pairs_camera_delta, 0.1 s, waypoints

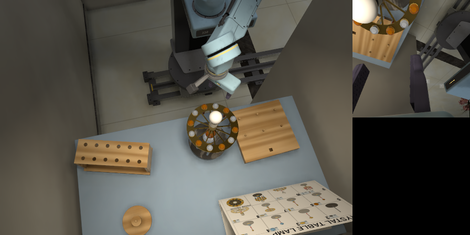R 118 -106 875, 2 35 94, -78 -58 23, 56. Base. Camera 1947, -2 -35 -94

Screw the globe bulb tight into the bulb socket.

position x=+7 y=-87 z=+30 rotation rx=+0.4 ry=-0.2 rz=-0.4 | base forward=+0 left=-1 turn_left=+0.0
